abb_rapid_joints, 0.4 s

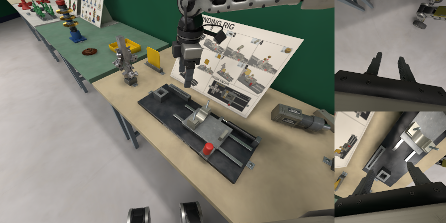R joints 113 21 -117 81 -65 76 139, 506 -104 161, 0 0 -100, -100 -4 0, 80. L joints -2 128 1 105 -53 79 -68, 360 410 259, 0 0 -100, -98 -18 0, 40. Torso joints 371. Base. Head -5 50. Camera 117 -7 440, 64 -6 -77, -9 -100 0
T_ROB_R: MoveAbsJ [113.2,21.2,-117.4,80.6,-64.9,76.3,138.9], vmax, fine, tool0;
T_ROB_R: g_MoveTo 80.0;
T_ROB_L: MoveAbsJ [-2.4,128.4,0.9,104.6,-52.6,79.4,-67.8], vmax, fine, tool0;
T_ROB_L: g_MoveTo 40.2;
Set_torso [371.2];
Set_base [0.0,0.0,0.0];
Set_head [-5.3,50.0];

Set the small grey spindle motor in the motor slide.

T_ROB_R: MoveAbsJ [118.8,32.2,-119.4,94.8,-66.3,75.9,145.4], vmax, fine, tool0;
T_ROB_L: MoveAbsJ [-2.3,128.5,0.9,104.6,-52.6,79.4,-67.8], vmax, fine, tool0;
Set_head [-5.2,49.9];
